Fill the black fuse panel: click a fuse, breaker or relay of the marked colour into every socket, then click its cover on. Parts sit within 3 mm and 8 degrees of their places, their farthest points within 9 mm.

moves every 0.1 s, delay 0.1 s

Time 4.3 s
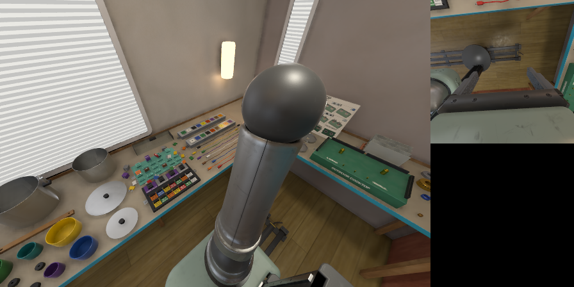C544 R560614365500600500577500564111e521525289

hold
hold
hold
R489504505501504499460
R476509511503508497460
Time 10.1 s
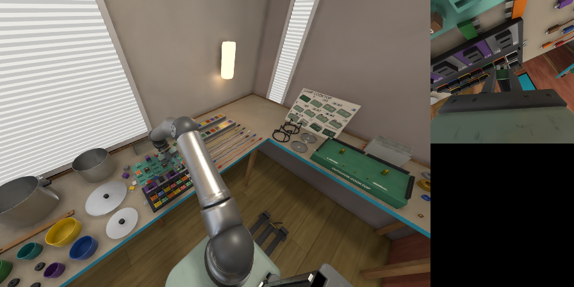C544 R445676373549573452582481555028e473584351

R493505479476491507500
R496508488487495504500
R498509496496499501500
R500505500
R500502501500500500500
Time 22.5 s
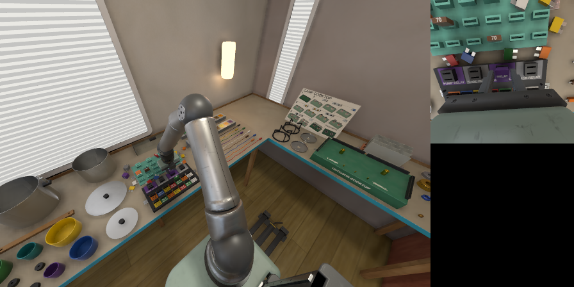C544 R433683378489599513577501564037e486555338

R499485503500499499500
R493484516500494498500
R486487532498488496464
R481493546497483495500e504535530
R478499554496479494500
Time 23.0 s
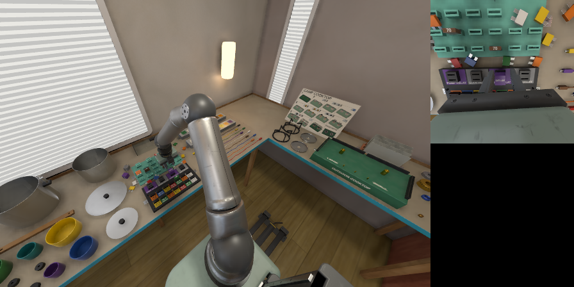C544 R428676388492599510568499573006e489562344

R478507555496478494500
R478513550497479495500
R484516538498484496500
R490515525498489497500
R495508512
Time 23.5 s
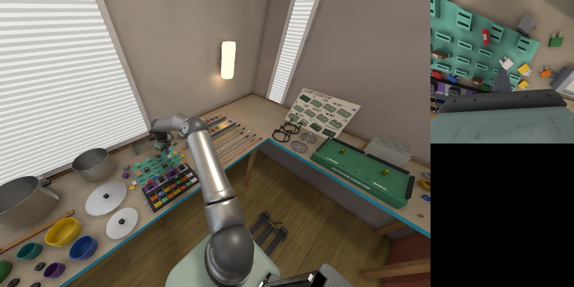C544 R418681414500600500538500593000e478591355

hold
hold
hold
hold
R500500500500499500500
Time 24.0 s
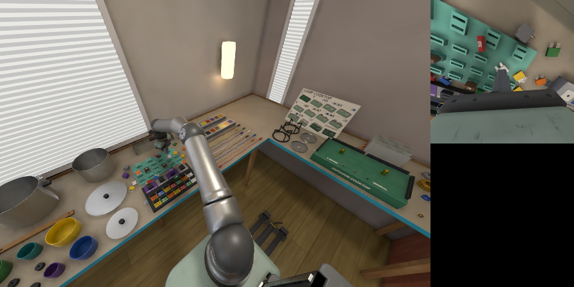C544 R418682416500600500535500594000e478592356

hold
hold
R504509499
R508517498
R507518498
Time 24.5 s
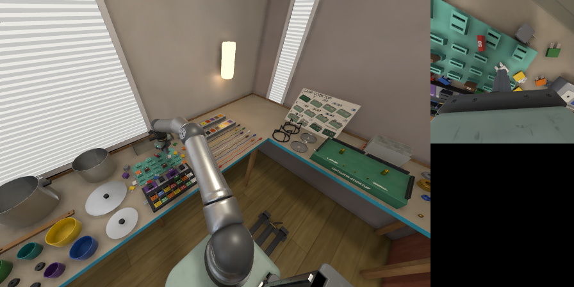C544 R419685415500600500535500594000e479593356

R502514499
R500509500
hold
R499502502
R497502505
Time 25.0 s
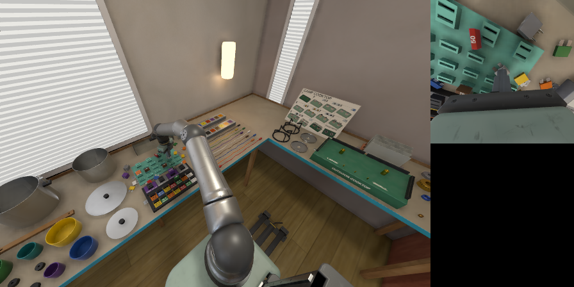C544 R420690415500600500535500594000e478595357

R495502506
R495502505
hold
hold
R500498501
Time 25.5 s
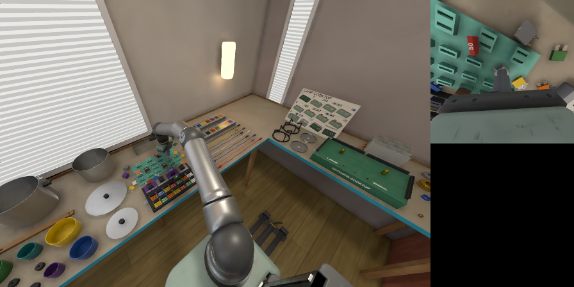C544 R418690417500600500535500594000e476598357

R499492501
R495483502
R491479502
R493487501
hold
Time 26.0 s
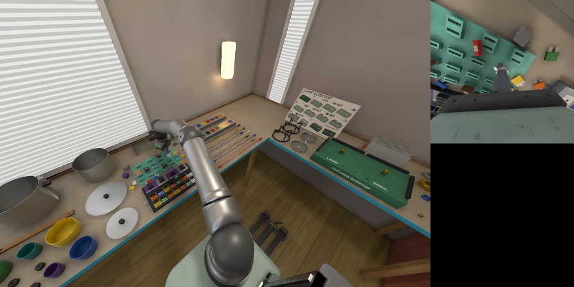C544 R416683418500600500535500594000e475596355

hold
hold
hold
R501500500499496505533
R502500499498491510500
R505500499498486516500e538496513
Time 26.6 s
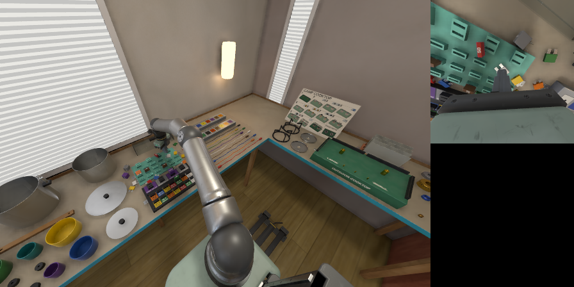C544 R416683418495600499530503595026e479595357

R504501498498483521500
R504502499499481524500
R502502499500480526500
R502503499502481526500
R502504500503484523500
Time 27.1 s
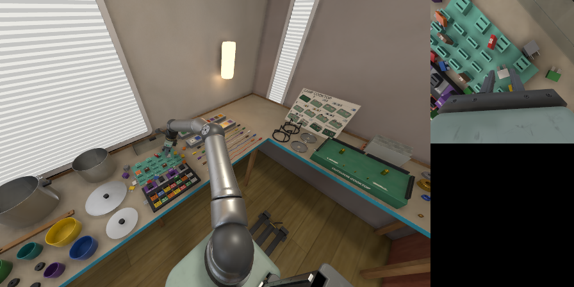C544 R417684417456589489493509599034e506601364

R502504500503488518500
R501503500503492513500
R500501500502496507500
hold
hold
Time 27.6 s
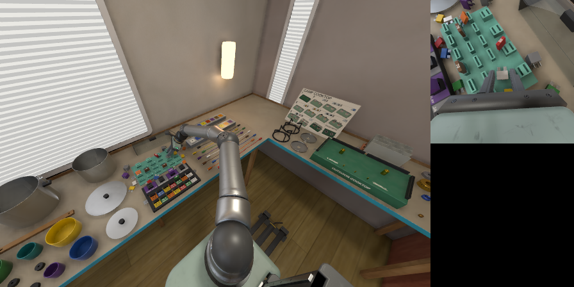C544 R418685417438577485476499597034e515611365

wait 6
R500500499
hold
hold
hold
R500506499
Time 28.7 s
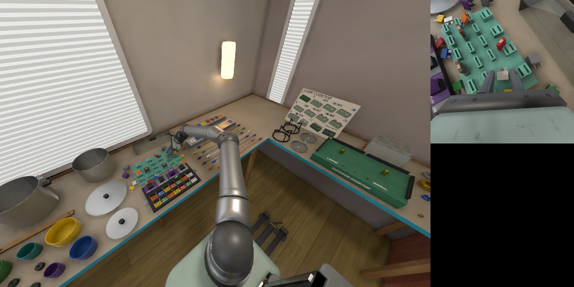C544 R418685417438577485476500597034e515611365

R500512499499500500500
R500512499
R499509500
hold
hold
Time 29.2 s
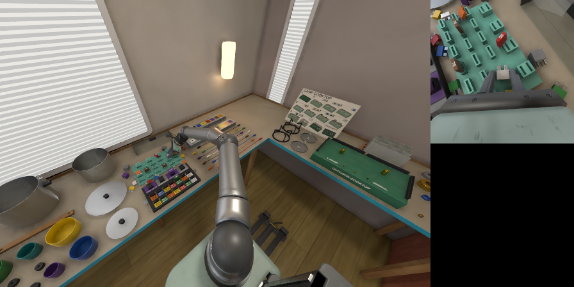C544 R418690416438577484476500597034e514614365

R501500500500500500467
hold
hold
hold
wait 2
R500495500
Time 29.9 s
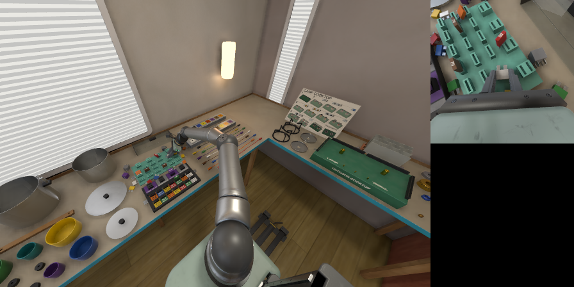C544 R418690417438577484476500597028e514614365

R501490499499501499500
R507484493494504492500
R515481486487508483500
R521483479483511475500e482465495
R526486476482513470500
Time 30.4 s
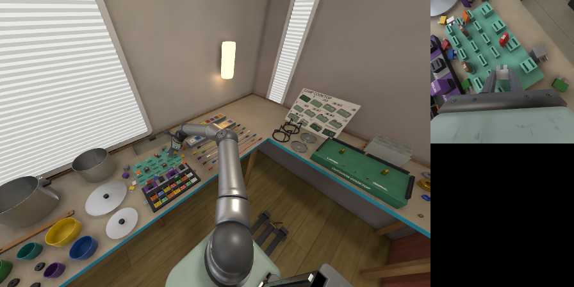C544 R422683412450584478486517598028e510601364

R528489474482515468500
R529492474484515467500
R529494473486515466500
R529495472487516465500
R530496472490515464500
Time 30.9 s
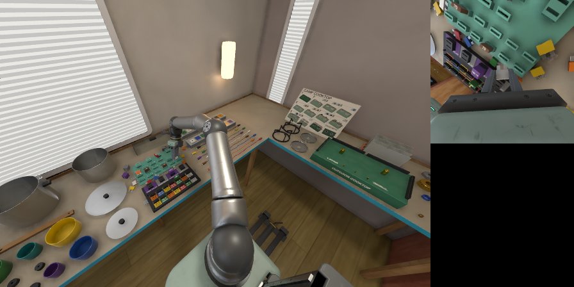C544 R438677398496591459533540586028e496590360

R530496472492514463500
R529496473494514463500e476503495
R528497474496513464500e479507497
R524501478497510469500
R518505483498506476500
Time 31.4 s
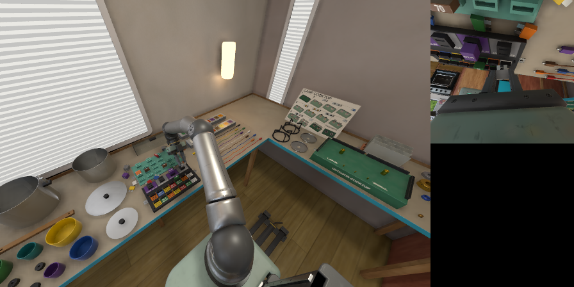C544 R454676383540573444573512567028e483591357

R510508490499503487500
R503509496500501496500
R500506500
hold
R500500500
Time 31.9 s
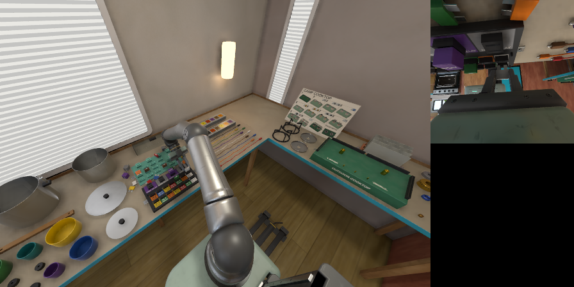C544 R457679379549564441577500564028e481594357

hold
hold
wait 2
R500502500
R500504500
R500505501
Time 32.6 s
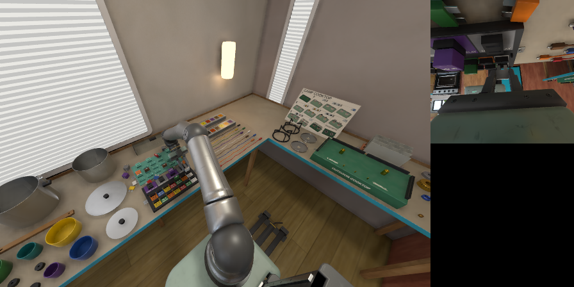C544 R457680379549565441577500564028e481594357

R500504501
R500505500
R500505499
R500503500
R500501500
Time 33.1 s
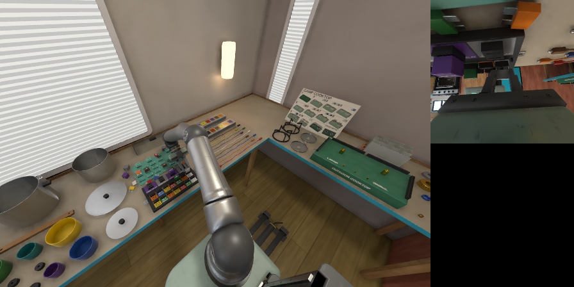C544 R457682379549565441577500564028e480596358

hold
hold
R500503500
R500506500
R500507500
R500506500
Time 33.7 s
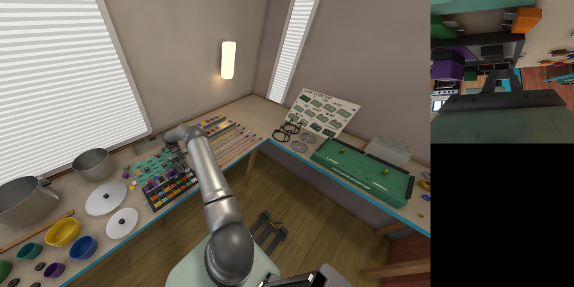C544 R457684380549564441577500564028e480597358

R500508500
R500509499
hold
hold
R500505499
R500502499501500501510
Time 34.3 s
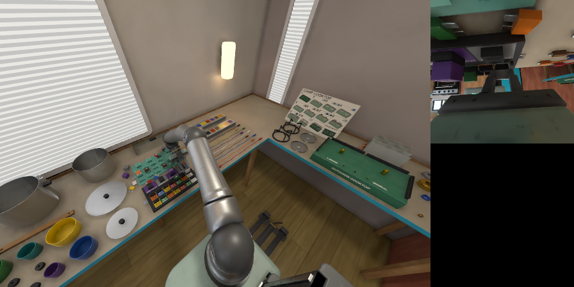C544 R457684380549564441577500564028e479598358

R500501499501500501507
hold
hold
hold
hold
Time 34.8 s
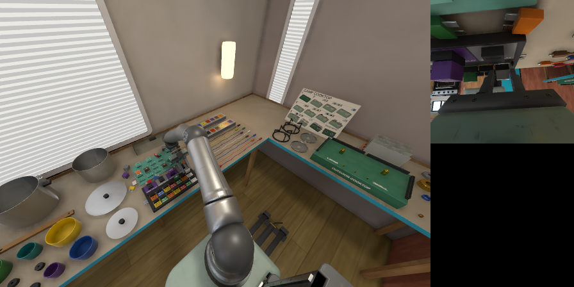C544 R457684379549565441577500564035e480597358

R500493500
R499486502500500501500
R496486507504498508500
R493492513508495516466
R491496517512493522500e525470498
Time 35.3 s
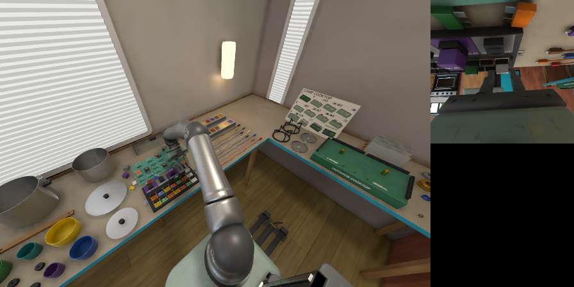C544 R456679382542574447574506567029e484589357

R488499520514491525500e531470497
R488499522516490526500
R487500522517489526500
R488502522518488525500
R488504521519488524500
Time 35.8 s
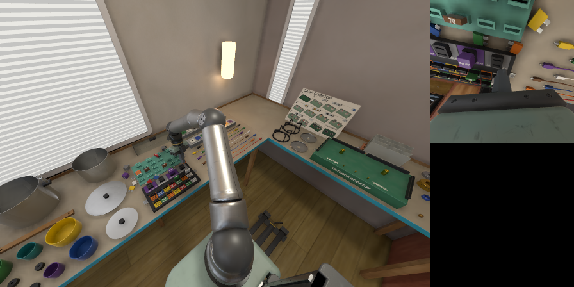C544 R449679394507598480553514584000e501574354

R488505519519489522500
R490506517518490519500
R493507513515492514500
R495505509510495510500
R497503505505498505500
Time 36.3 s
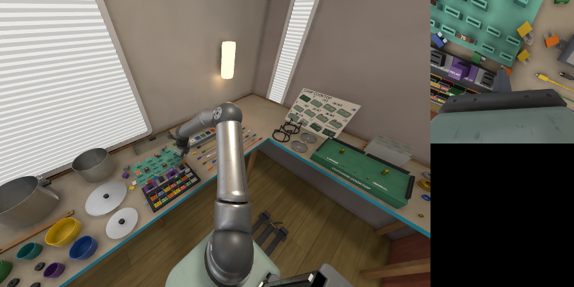C544 R444682402477597507535501594000e512569352

R499501502502499502500
hold
hold
hold
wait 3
R505510498e504505503
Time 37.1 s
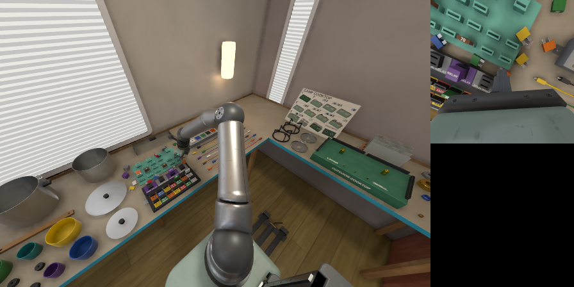C544 R444682403475597509534500594000e513569352

R510519497500501500500
R508520498
R502516499
R500510500
hold
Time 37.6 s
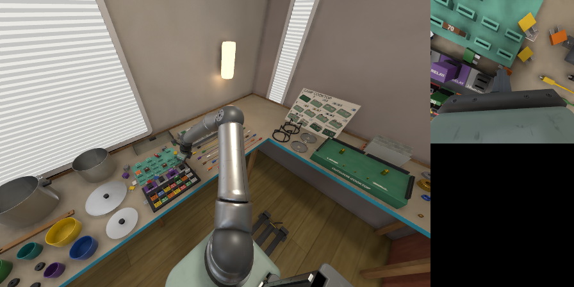C544 R447690402475596509535500594000e513573354

R502503502
R504505504
R506505506
R508505508
R509505509
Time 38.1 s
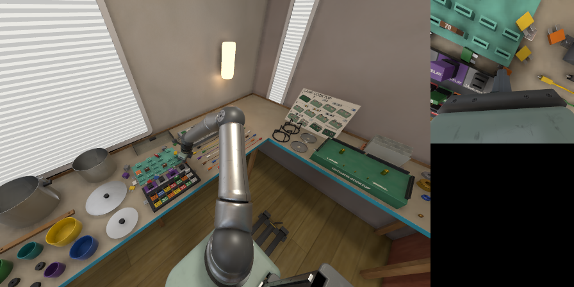C544 R449691404475597509535500594000e515574355

R508503508
R507502506
R507502506
hold
hold
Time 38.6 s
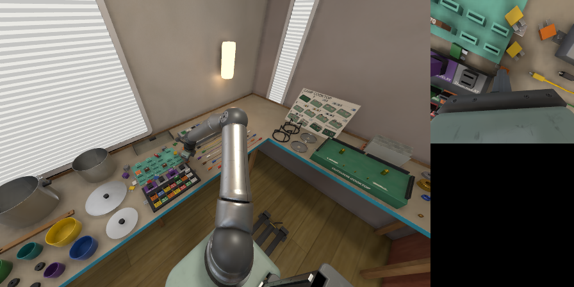C544 R452691407475596509535500594000e517576355

R501498500
R500492500
R495482502
R491477503
R493485502
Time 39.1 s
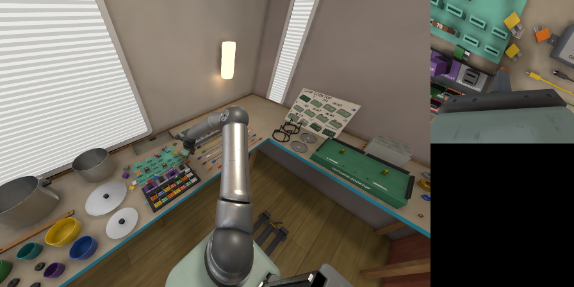C544 R450685407475597509535500594000e517572354

R498495501
hold
hold
hold
R501500500498493501539
R502500499496484503500
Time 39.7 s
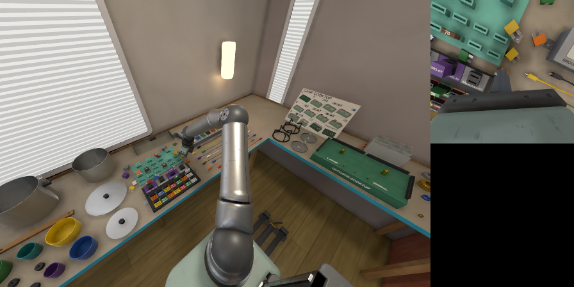C544 R450683408475597507531501595000e519573354

R504501498495475507500
R504502498494469511500e538545512
R504504499495466514500e533553512
R503506499496466516500e523555510
R501506499497468518500
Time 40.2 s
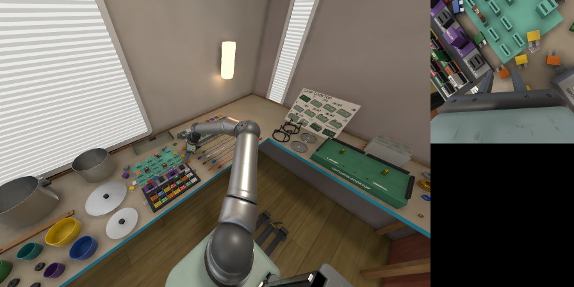C544 R452685407459589479473510596040e535597360

R501506499498471518500
R501505499500477515500
R500504499500485512500
R500502500500493506500
hold
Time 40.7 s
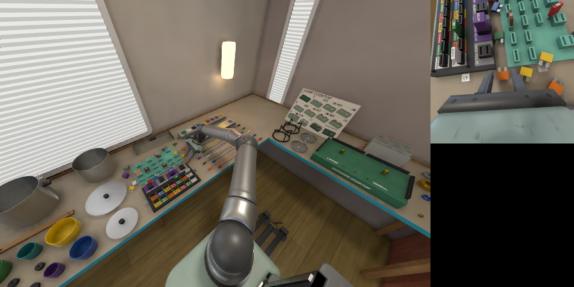C544 R452687406449576460439501579040e536615362

hold
R500500500500500500500
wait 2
R500506500
R500512500
R499512500
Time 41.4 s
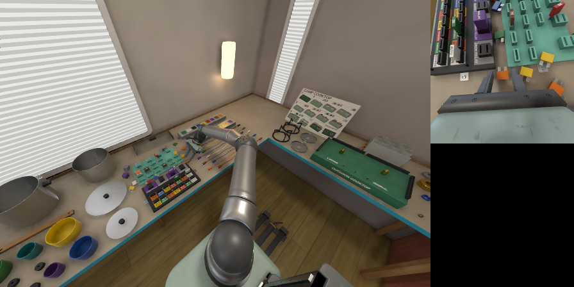C544 R452689406449577460439500579040e535616362

R499509500
R500505500
hold
R500500500500500500461
R500500500
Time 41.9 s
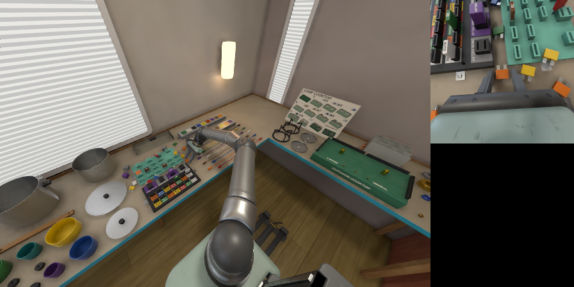C544 R452692406449577460439500579033e535617362

hold
hold
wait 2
R500495500
R500488499499501498500
R498478491495505490500
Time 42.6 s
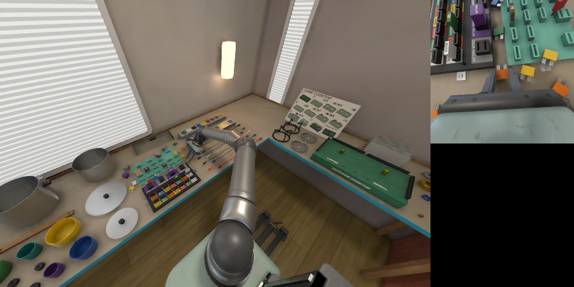C544 R452689406450577460439502580028e535615362

R494471481490510480500e487463500
R492469472487515472500
R491471466486519466500
R490478461487521463500
R488486457489522462500
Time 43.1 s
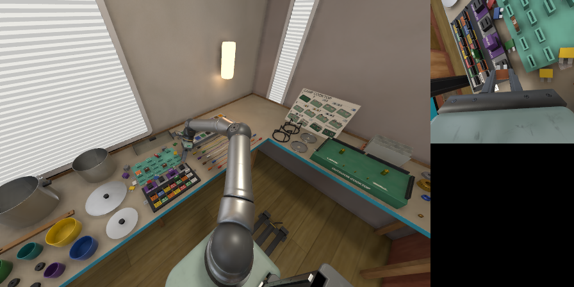C544 R448675390481586452479544587028e521591361

R488493454492522462500
R487496453495521461500e452479491
R487499453498520461500e449486490
R487501452500520460500e447492488
R487502452502520460500e447498487
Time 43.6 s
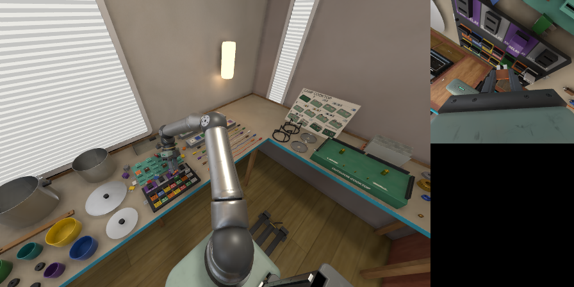C544 R441673364524580444549540578028e493580356

R488504454504518462500e450502486
R490509462505514468500e456509488
R492513472505510476500e466514492
R496513485503505487500
R499510495
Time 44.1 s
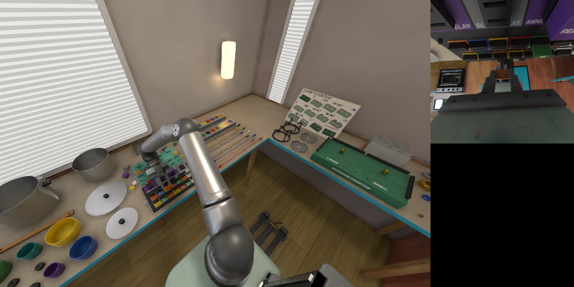C544 R436678346549564441577500564028e472585351

R500505500
hold
hold
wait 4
R500502500
R500504500500501500500
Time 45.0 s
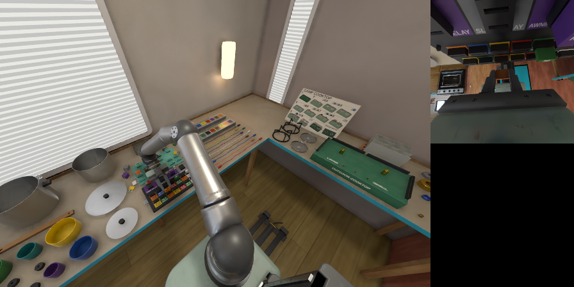C544 R436679346549565441577500564028e472586351

R500505500
R500504501
R500504500
R500505500
hold
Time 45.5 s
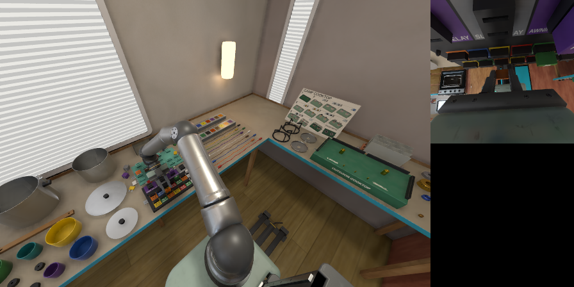C544 R436681346548565441577500563028e472587351

hold
hold
R501504500
R501507500
R500508499
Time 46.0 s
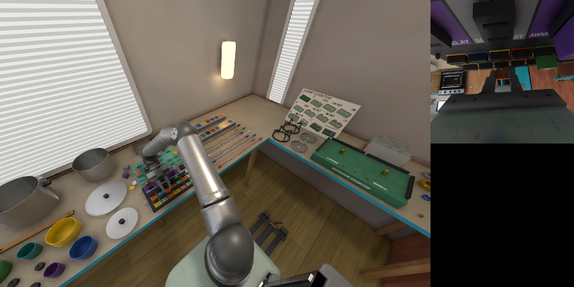C544 R436683346548564441577500563028e471588352

R500508499
R500507499
R500509499
hold
R501509499501500501500
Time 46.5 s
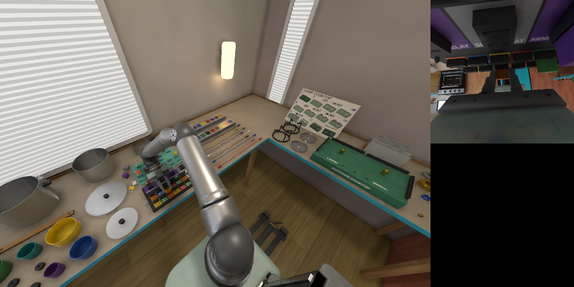C544 R435684346549563440577500563028e470590352

hold
hold
R501505499
R501502499501500501510
R500501499501500501507
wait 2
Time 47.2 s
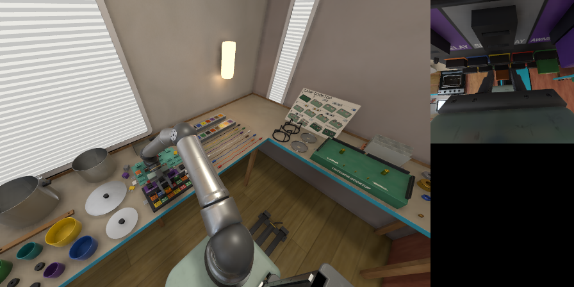C544 R436684346549564441577500563035e471589351

R500500500
hold
hold
R500492500
R500483502501501499500
R499475509507505496500
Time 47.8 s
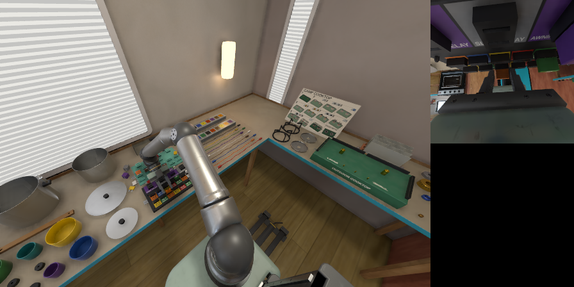C544 R436681346549564441577499563035e471586351

R498472520514510492497
R496479535522516488500
R494489548529522485500e490493491
R494496554532525485500e488501494
R495499556533527486500e486506495
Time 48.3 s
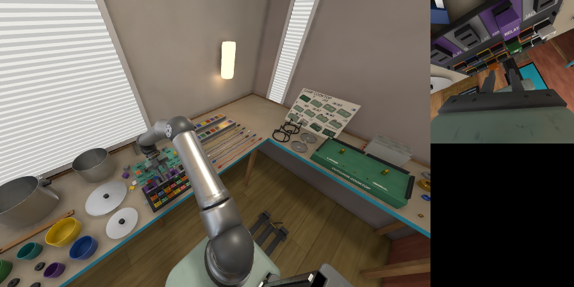C544 R434671364548575454588463531032e468579346

R494500557533528488500
R494501557533529490500
R494501557533530492500
R494502557532530494500
R494505555532530496500
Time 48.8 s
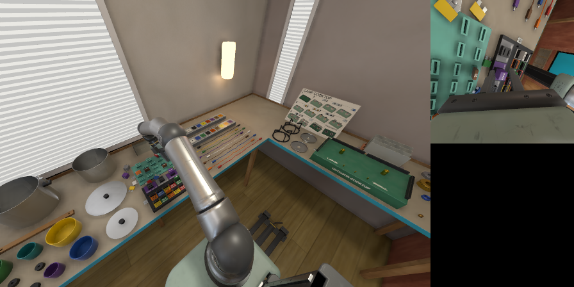C544 R431671395545587479573450453032e459589345

R494510552532531498500
R495516546530530500500
R496522539528527501500
R497523527522521502500
R498520516515515503500
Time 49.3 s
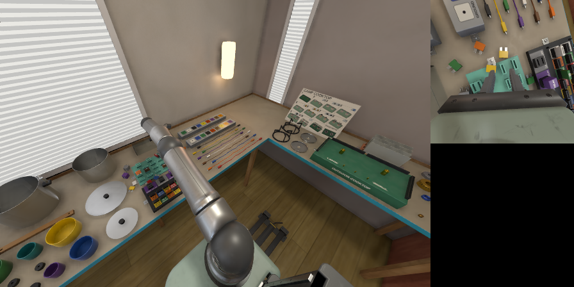C544 R428678420543590504531490405032e455606346

R499512508508508502500
hold
hold
hold
hold
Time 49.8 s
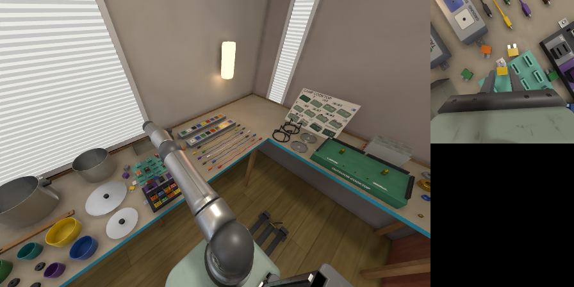C544 R428682423541591509521500402032e455608346

hold
hold
R501511500
R501521500
R500521500
R500514500
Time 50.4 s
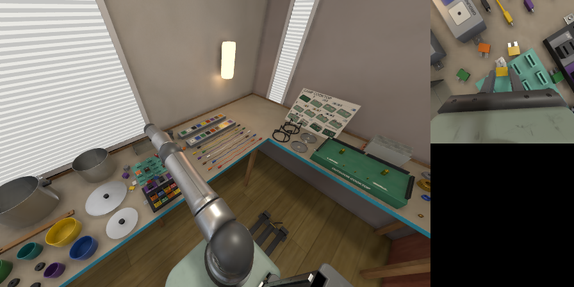C544 R428689423541591509521500402032e455613347

R500508500
hold
hold
R500499500500500500469
hold
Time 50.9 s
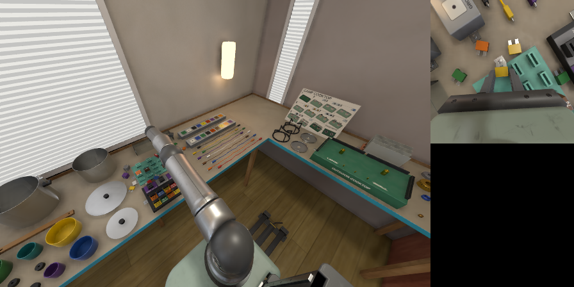C544 R428691423541591509521500402029e455614347

hold
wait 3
R500495500
R500489498499499499500
R499480488491492498500
R498472475482485496500
